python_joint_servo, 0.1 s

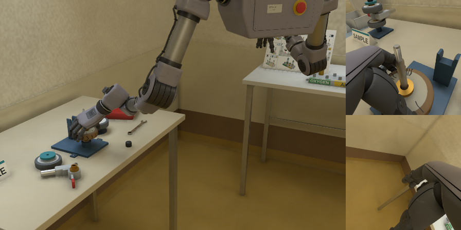R joints 15 17 115 15 -92 7, 522 -339 325, 0 0 -100, 100 0 0, 96, tips 15 -12 123, 26 105 124, 5 106 125, -16 106 122, -40 102 103. L joints -11 25 78 -23 -55 127, 385 565 81, 46 6 -89, 14 -99 0, 95, tips 14 9 124, 25 -101 125, 5 -101 125, -15 -96 121, -38 -93 108. Torso joints 653. Base. Camera -1124 725 737, 88 -31 -37, -34 -94 0
right.servo_j([0.260, 0.289, 2.007, 0.268, -1.605, 0.120])
right.gripper.move(0.096)
right.move_thumb(0.015, -0.012, 0.123)
right.move_index(0.026, 0.105, 0.124)
right.move_middle(0.005, 0.106, 0.125)
right.move_ring(-0.016, 0.106, 0.122)
right.move_little(-0.040, 0.102, 0.103)
left.servo_j([-0.197, 0.432, 1.367, -0.405, -0.954, 2.217])
left.gripper.move(0.095)
left.move_thumb(0.014, 0.009, 0.124)
left.move_index(0.025, -0.101, 0.125)
left.move_middle(0.005, -0.101, 0.125)
left.move_ring(-0.015, -0.096, 0.121)
left.move_little(-0.038, -0.093, 0.108)
torso.move(0.653)
base.move(0.000, 0.000, 0.000)

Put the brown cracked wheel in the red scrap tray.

right.servo_j([0.260, 0.289, 2.007, 0.267, -1.605, 0.120])
left.servo_j([-0.235, 0.476, 1.492, -0.345, -1.041, 2.190])
left.gripper.move(0.080)
left.move_thumb(0.016, -0.021, 0.128)
left.move_index(0.025, -0.083, 0.127)
left.move_middle(0.005, -0.088, 0.125)
left.move_ring(-0.015, -0.091, 0.122)
left.move_little(-0.038, -0.092, 0.108)
